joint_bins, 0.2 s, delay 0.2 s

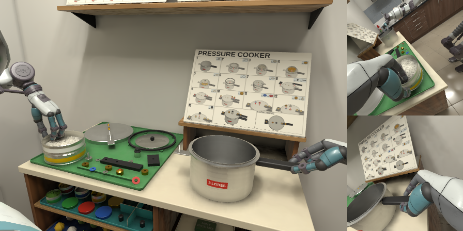R joints 98 61 -53 82 125 -59 9, 827 -320 110, -21 80 -57, 97 26 0, 10, tips 22 38 153, 23 81 154, 9 55 78. L joints 120 90 -78 102 124 -80 -65, 573 517 81, -1 0 -100, -25 97 1, 24, tips 21 -36 153, 30 -80 154, 5 -80 154. Torso joints 290. Base. Camera 137 -352 455, 79 52 -32, 56 -83 1

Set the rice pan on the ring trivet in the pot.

128 128 128 128 128 128 128 0 128 128 128 128 128 128 128 128 128 127 128 127 128 128 129 127 51 128 128 128 128 128 128 128 128 128 128 128 128 128
